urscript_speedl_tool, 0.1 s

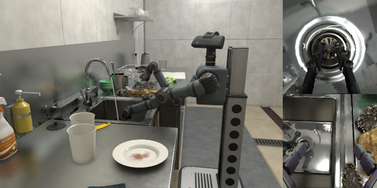R -59 414 1794, -66 75 10, 17 2 98, 106. L -158 760 1602, -25 96 15, 53 0 85, 29. Camera 1320, 0 26 97, 100 1 0

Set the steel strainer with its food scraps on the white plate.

speedl(in_tool([0.000, 0.000, 0.000, 0.00, 0.00, 0.00]), a=5) # right
rq_move(0) # right
speedl(in_tool([0.000, 0.000, 0.000, 0.00, 0.00, 0.00]), a=5) # left
rq_move(184) # left
